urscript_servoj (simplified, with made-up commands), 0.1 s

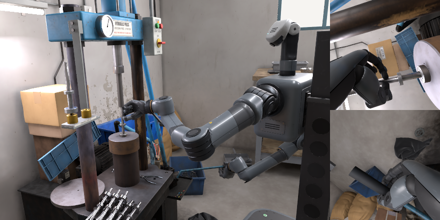R joints -6 15 -55 82 -52 -74 -67, 421 -168 437, 79 -61 0, 4 4 -100, 17, tips 17 30 124, 25 63 124, 6 64 125, -14 64 121. L joints 17 69 -25 114 -10 -61 15, 637 419 847, 47 81 -35, -88 42 -21, 1, tips 18 -32 108, 24 -53 110, 6 -45 65, -14 -43 57. Torso joints 405. Base. Camera -315 1150 1168, 66 -71 -24, -74 -67 -4
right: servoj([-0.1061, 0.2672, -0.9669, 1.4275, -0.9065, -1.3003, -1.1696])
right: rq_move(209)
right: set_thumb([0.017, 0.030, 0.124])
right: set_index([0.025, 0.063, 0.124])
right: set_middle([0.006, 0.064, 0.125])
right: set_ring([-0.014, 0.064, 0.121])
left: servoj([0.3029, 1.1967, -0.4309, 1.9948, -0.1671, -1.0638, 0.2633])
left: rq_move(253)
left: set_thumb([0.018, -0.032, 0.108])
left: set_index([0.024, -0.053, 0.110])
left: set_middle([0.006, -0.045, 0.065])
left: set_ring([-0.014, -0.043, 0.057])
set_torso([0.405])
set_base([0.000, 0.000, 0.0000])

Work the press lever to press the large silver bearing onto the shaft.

right: servoj([-0.1041, 0.2661, -0.9681, 1.4144, -0.9058, -1.2966, -1.1618])
right: rq_move(249)
right: set_thumb([0.018, 0.042, 0.121])
right: set_index([0.025, 0.064, 0.125])
right: set_middle([0.006, 0.064, 0.124])
left: servoj([0.3083, 1.1945, -0.4342, 1.9919, -0.1633, -1.0655, 0.2596])
left: rq_move(238)
left: set_thumb([0.018, -0.028, 0.108])
left: set_index([0.025, -0.057, 0.109])
left: set_ring([-0.013, -0.042, 0.057])
set_base([0.000, 0.000, -0.0005])
